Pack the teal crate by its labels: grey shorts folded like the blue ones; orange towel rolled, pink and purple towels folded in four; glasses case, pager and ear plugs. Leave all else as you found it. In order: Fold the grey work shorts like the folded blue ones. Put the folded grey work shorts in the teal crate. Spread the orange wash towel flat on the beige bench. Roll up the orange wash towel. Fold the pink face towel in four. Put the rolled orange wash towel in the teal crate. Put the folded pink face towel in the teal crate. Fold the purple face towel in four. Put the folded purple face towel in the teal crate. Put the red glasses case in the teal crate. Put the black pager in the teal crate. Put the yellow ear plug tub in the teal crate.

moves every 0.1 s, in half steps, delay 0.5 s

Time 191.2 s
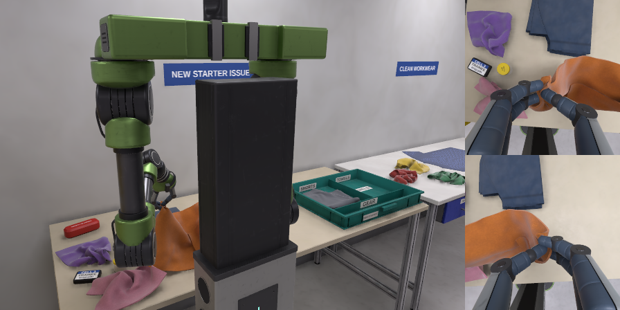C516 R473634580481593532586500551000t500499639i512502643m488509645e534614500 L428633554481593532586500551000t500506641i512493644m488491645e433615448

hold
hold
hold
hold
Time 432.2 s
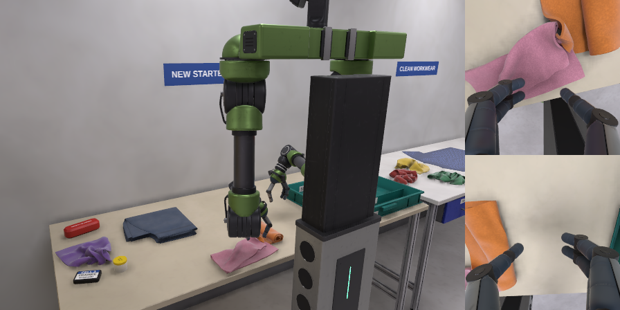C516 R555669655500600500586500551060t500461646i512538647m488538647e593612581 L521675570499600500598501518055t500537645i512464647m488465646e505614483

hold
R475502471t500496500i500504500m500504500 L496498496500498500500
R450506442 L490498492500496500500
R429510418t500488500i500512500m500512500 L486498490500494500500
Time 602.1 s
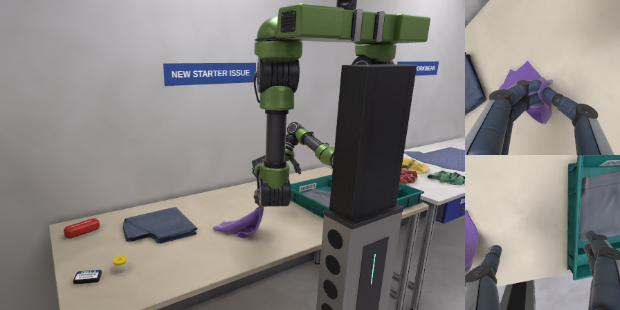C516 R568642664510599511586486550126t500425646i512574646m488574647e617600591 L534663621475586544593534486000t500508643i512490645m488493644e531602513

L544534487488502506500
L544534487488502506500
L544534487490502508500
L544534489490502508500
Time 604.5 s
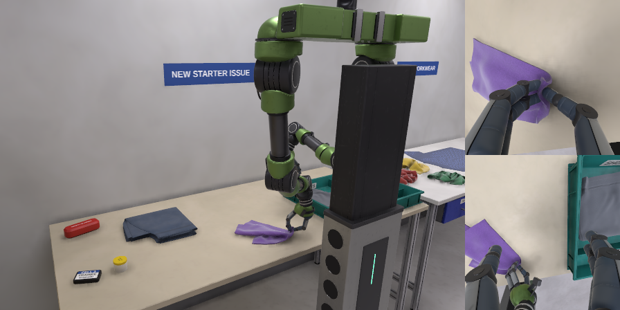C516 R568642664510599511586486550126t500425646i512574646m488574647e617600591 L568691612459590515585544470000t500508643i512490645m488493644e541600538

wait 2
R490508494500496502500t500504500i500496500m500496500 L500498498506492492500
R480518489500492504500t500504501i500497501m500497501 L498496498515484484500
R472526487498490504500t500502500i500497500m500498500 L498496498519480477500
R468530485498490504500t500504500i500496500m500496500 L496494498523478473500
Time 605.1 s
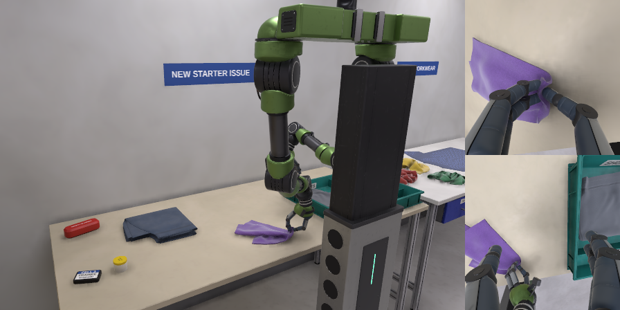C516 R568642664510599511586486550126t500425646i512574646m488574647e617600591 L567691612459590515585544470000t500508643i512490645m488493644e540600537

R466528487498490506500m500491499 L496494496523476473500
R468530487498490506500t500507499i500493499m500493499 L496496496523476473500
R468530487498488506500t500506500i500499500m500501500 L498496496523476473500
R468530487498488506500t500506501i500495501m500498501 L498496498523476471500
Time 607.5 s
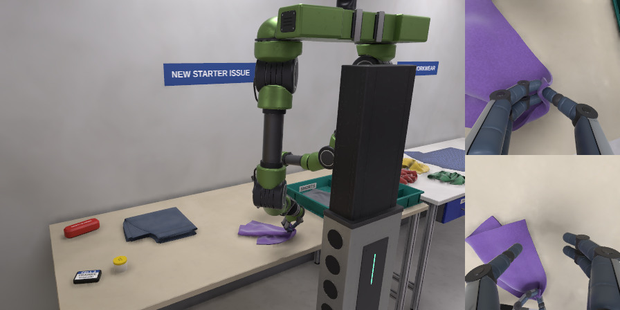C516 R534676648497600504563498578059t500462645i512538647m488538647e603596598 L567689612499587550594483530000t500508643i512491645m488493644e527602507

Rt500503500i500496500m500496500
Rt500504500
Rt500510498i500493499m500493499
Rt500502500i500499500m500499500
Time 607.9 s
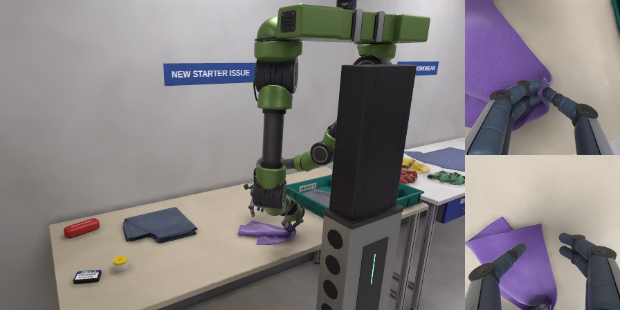C516 R526685642499600503558498582046t500469645i512532646m488532646e595593602 L567689612499587550594483530000t500508643i512491645m488493644e527602507

Rt500497501m500500501
R500502500500498500500t500495501
R502512498500496500500
R504524498498492498500i500500501m500499500
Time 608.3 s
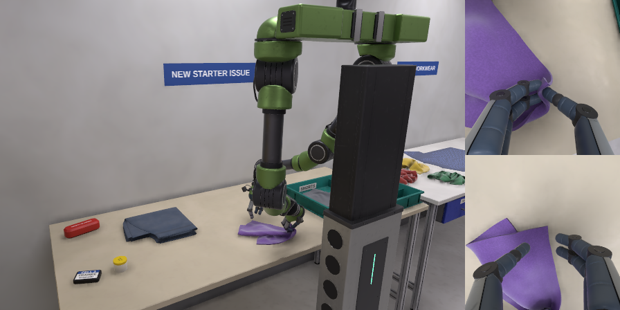C516 R526685642498600503557499582036t500474645i512527646m488527646e595592602 L567689612499587550594483530000t500508643i512491645m488493644e527602507

R506534496498490498500
R506536498498488498500i500499500
R504532498
R502524498
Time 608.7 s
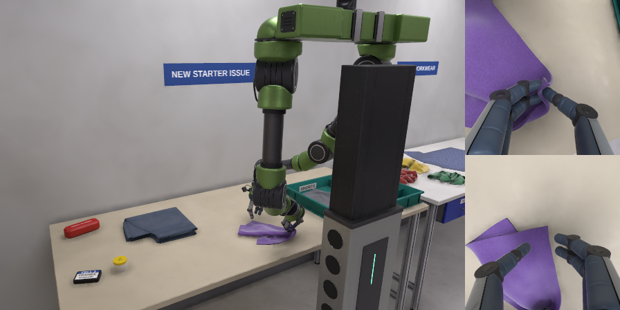C516 R526686642498600503556499583038t500472645i512527646m488527647e594592603 L567689612499587550594483530000t500508643i512491645m488493644e527602507

R502520498
R502518496t500503500i500498500m500498500
Rt500505499i500496499m500495499
R500506494t500503500i500497500m500496500
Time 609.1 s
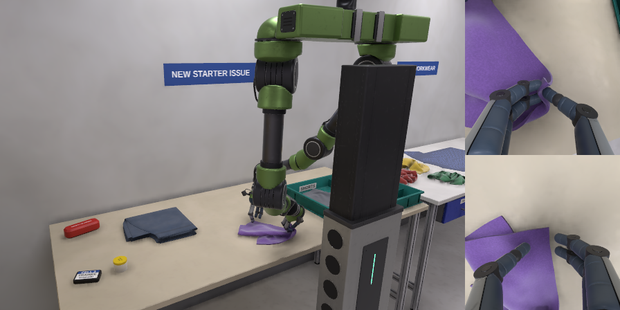C516 R526692641499600501552499586038t500472645i512527647m488527647e589588607 L567689612499587550594483530000t500508643i512491645m488493644e527602507

R500506494t500503499i500497499m500497499
R500504492t500510497i500492498m500492498
R500504492t500517494i500486496m500486495
R500504492t500518494i500486496m500485496
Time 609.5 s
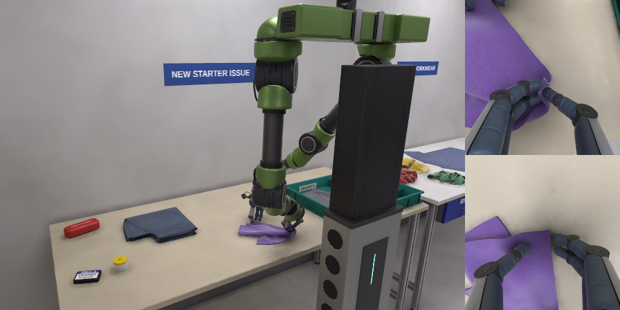C516 R526695641499600501551500586034t500474645i512525646m488525647e585584611 L567689612499587550594483530000t500508643i512491645m488493644e527601507

R500502492t500514495i500488496m500488496
R498498492t500509498i500491498m500491498
R498498492t500508498m500492498
R498498492t500509498i500491498
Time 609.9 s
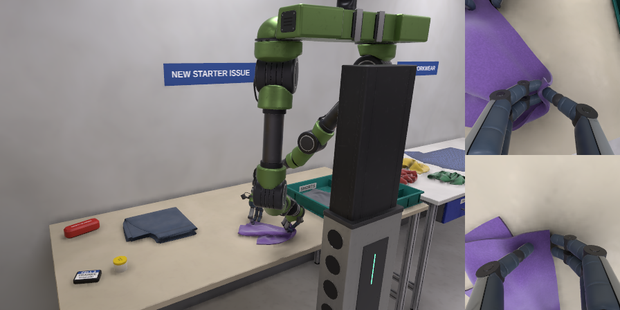C516 R526695640499600501551500586017t500483642i512517644m488517645e585584611 L567689612499587550594483530000t500508643i512491645m488493644e527602507

R498498492t500510496i500490497m500491497
R498500492i500489497m500490497
Rt500511495i500488496m500489496
hold
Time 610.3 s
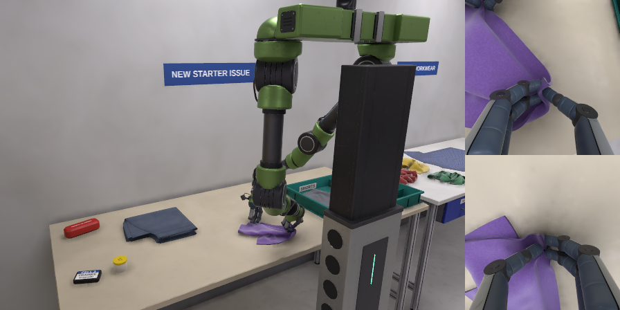C516 R525695640499600501551499586002t500491640i512511643m488510643e585584610 L567689612499587550594483530000t500508643i512491645m488493644e527602507

Rm500489496
R502500496
Rt500512495
hold
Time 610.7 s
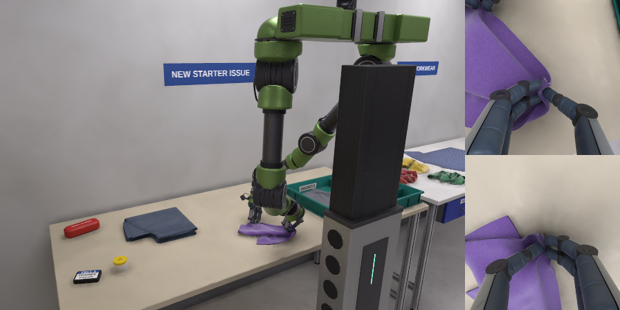C516 R525695639499600501551499586001t500492641i512511644m488510644e585585609 L567689612499587550594483530000t500508643i512491645m488493644e527602507

hold
Ri500488495
Rm500488495
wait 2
R496484500502504502500 L496486498502498502500
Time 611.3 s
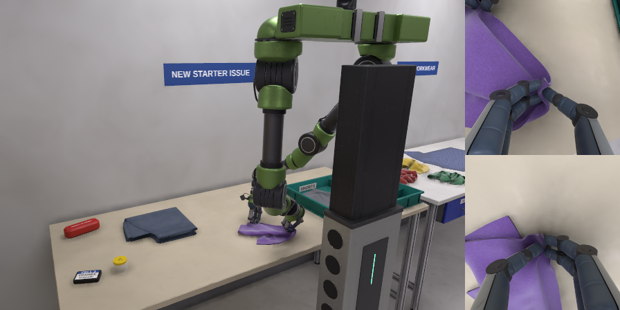C516 R525695639499600501551499586001t500492642i512511645m488509645e585585609 L567689612499587550594483530000t500508643i512491645m488493644e527602507

R492468502502508502500 L488472494506496504500
R488452506504512504500i500487495 L484460491508494506500
R488444508506514504500t500513494 L482456489508494506500
R488444506506514504500 L482456489508494508500
R488442508506516504500 L480454491508494508500
R486436508504516504500 L476446489510492508500
R484426507504518504500 L470434487510490510500
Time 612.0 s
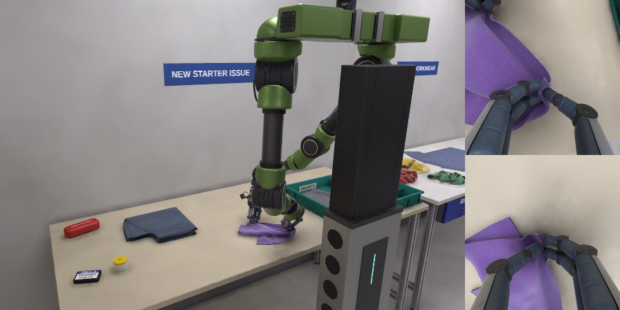C516 R524693639499600502553499585001t500492642i512511645m488509645e587587607 L566687612498586551594484531000t500508643i512491645m488493644e527601506

R484418507504520504500 L467428483510490510500
R484416507504520504500 L465424481510490512500
R484414507506520506500 L465422481510490512500
R484414507506520506500 L465422481510488512500
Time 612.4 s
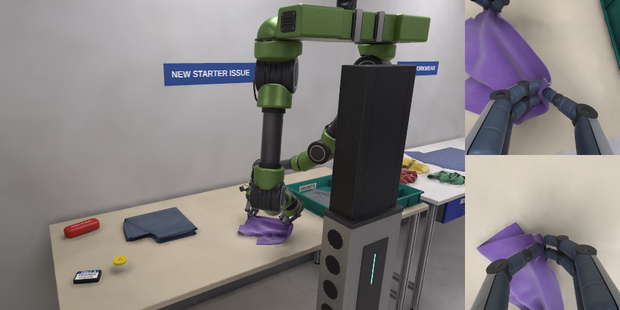C516 R521682641497600506561498579001t500492642i512510645m488509645e595593600 L562678610492583555593487534000t500508643i512491645m488493644e524600499

R484414507504520506500 L463422483510488512500
R482416507504520504500 L463424483510488512500
R482418505504518504500 L463426483510490510500
R482420501502514504500 L463428483510492510500
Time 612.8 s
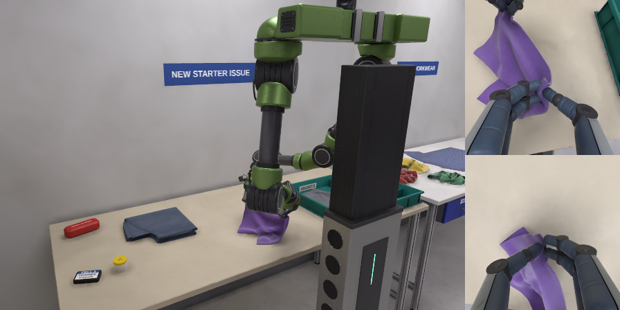C516 R519671642495600508568498573001t500492642i512510645m488509645e598595597 L557668608485580558592490538000t500508643i512491645m488493644e522598493

R482424499502512504500 L465428483510494510500
R482424499502512502500 L465428481508494510500
R482424499502512502500 L465428481508494510500
R482424499502512502500 L465428481508494508500
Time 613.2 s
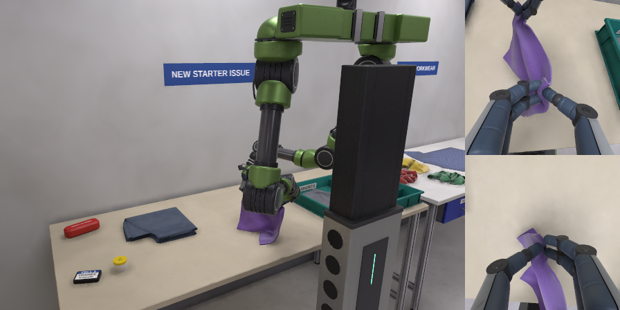C516 R515655644493599512577498564001t500492642i512510645m488509645e600596595 L550654605475575561590494544000t500508642i512491645m488493644e518595484

R482426499502510502500 L465430481508494508500
R482426499500510504500 L465428481508494508500
R482424497500510504500 L465430481506494510500
R484428499500510504500 L467432483506494508500
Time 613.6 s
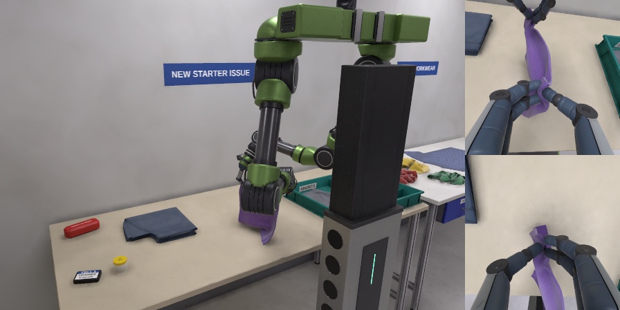C516 R512643644492599513581499559001t500492642i512510645m488509645e599596595 L543642602469571564589497546000t500508642i512491645m488493644e517592478

R488448500502508502500m500488495 L476452487504496506500
R496470500
L496488496
L500494498502498502500
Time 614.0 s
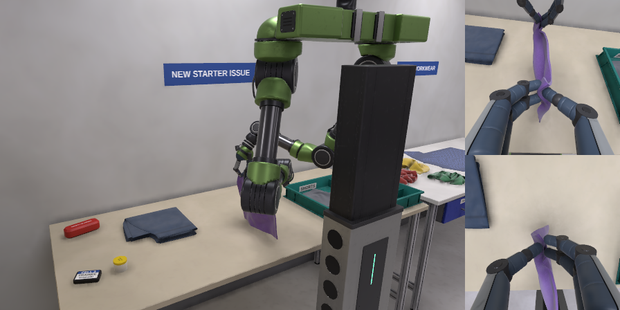C516 R509631644491599514584500554001t500492642i512510645m488509645e596595596 L537631600464567565587499549000t500508642i512491645m488493644e517589472

hold
hold
hold
L504500498
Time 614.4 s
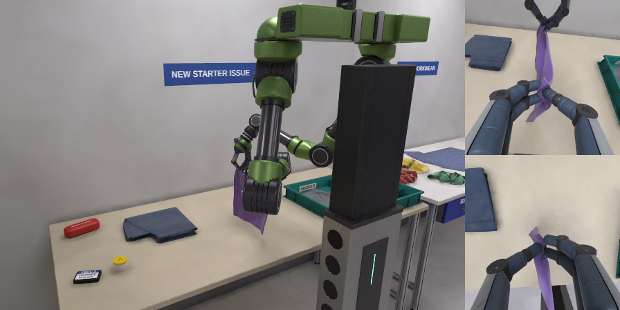C516 R507625644491599515586500551001t500492642i512510645m488509645e595594596 L534625598462565566586500550000t500508642i512491645m488493644e518588469

hold
hold
hold
hold
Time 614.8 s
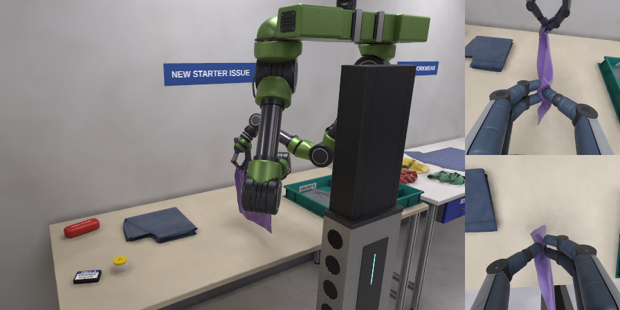C516 R507625644491598515586500551001t500492642i512510645m488509645e595594596 L534625598461564566586500551000t500508642i512491645m488493644e517587469

hold
L506498500
hold
hold
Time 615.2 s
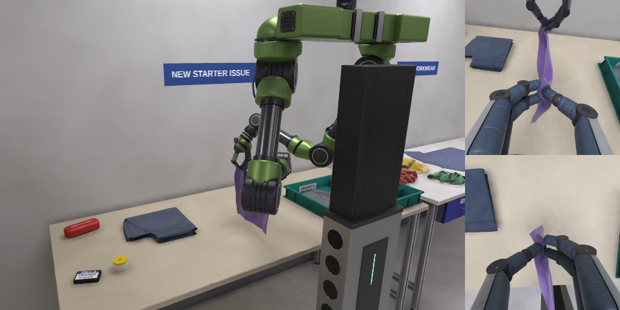C516 R507625644491598515586500551001t500492642i512510645m488509645e595594596 L534625598461564566586500551000t500508642i512491645m488493644e517587469

hold
hold
R504498498
hold
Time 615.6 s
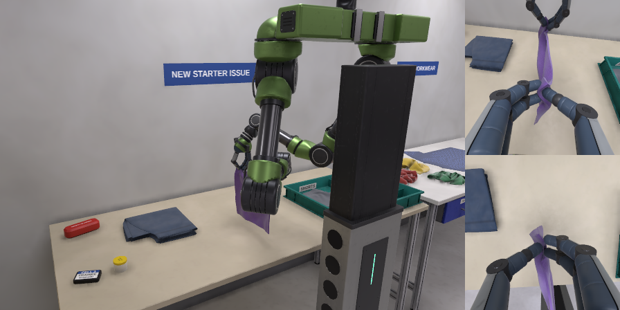C516 R507625644491598515586500551001t500492642i512510645m488509645e595594596 L534625598461564566586500551000t500508642i512491645m488493644e517587469

hold
hold
hold
hold
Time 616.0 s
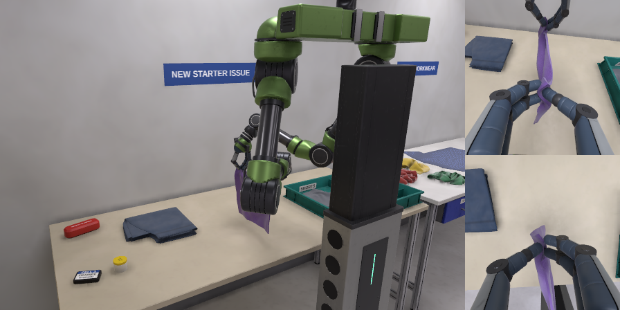C516 R507625644491598515586500551001t500492642i512510645m488509645e595594596 L534625598461564566586500551000t500508642i512491645m488493644e516588470

hold
hold
hold
hold
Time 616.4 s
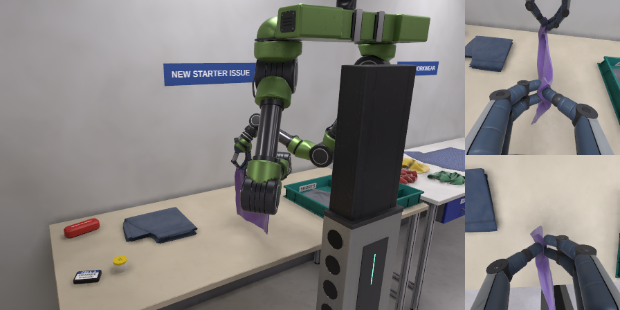C516 R507625644491598515586500551001t500492642i512510645m488509645e595594596 L534625598461564566586500551000t500508642i512491645m488493644e516588470

hold
hold
hold
hold
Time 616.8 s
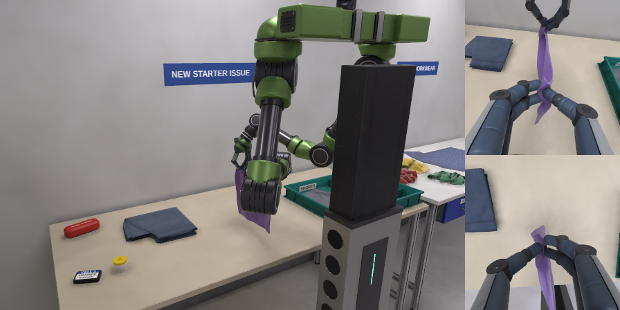C516 R507625644491598515586500551001t500492642i512510645m488509645e595594596 L534625598461564566586500551000t500508642i512491645m488493644e516588470

hold
hold
hold
hold
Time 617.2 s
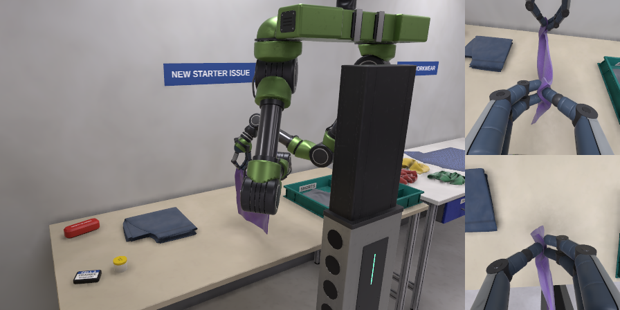C516 R507625644491598515586500551001t500492642i512510645m488509645e595594596 L534625598461564566586500551000t500508642i512491645m488493644e516588470

hold
hold
hold
hold
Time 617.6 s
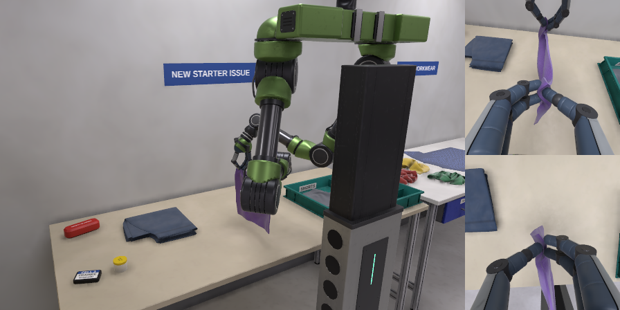C516 R507625644491598515586500551001t500492642i512510645m488509645e595594596 L534625598461564566586500551000t500508642i512491645m488493644e516588470

hold
R508508504498500500500 L510512502498500500500
R514518508 L516526505
R518526513496500498500 L520538509496500498500
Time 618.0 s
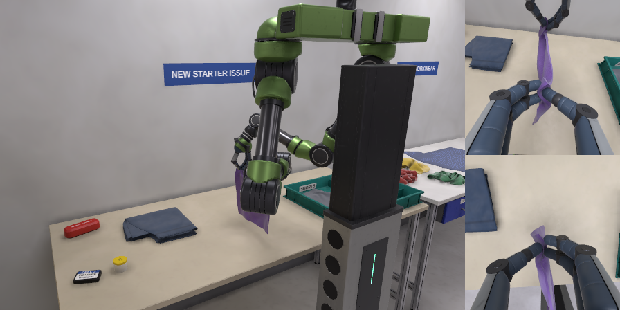C516 R507625644491598515586500551001t500492642i512510645m488509645e595594596 L534625598461564566586500551000t500508642i512491645m488493644e516588470

R520528513 L522542509
R520528513496500498500 L524542511496500498500
R524530515 L524542511496502498500
R531532519498500498500 L532542515496502496500
